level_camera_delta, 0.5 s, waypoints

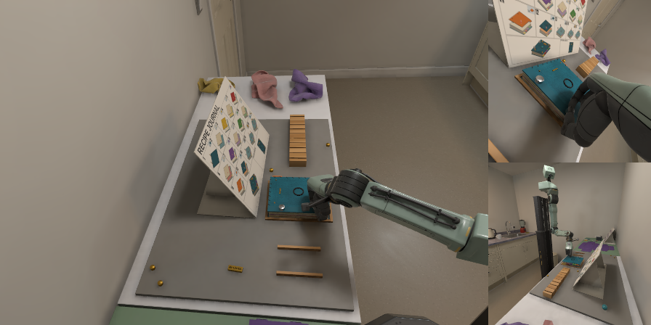R 154 773 623, -1 100 3, -14 -3 99, 4, tips 22 39 128, 24 70 130, 8 54 76, -13 51 67. Base. Camera 817, -6 67 74, 100 8 0

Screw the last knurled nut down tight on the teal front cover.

R499500497499586499496t502507497i502493497m500500500r500500500
